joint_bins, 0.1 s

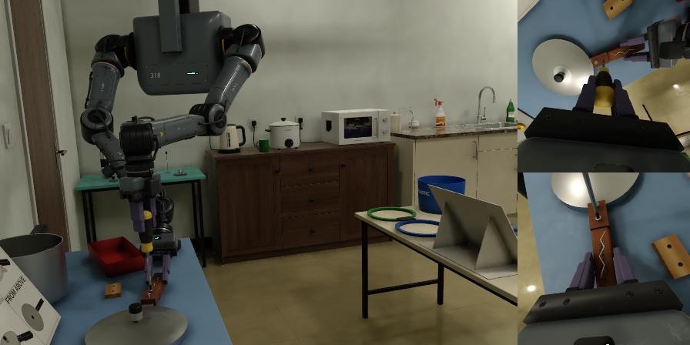R joints 46 -3 -114 49 2 -42 -77, 525 75 34, 69 17 -71, 23 -97 0, 34. L joints 39 -13 -18 50 48 -93 46, 602 93 207, -1 0 -100, -95 30 1, 29. Torso joints 630. Base. Camera 1608 592 513, -96 -20 -17, -20 98 -4

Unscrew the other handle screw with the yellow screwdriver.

128 128 128 128 128 128 128 0 133 123 134 118 145 135 155 0 128 128 128 128
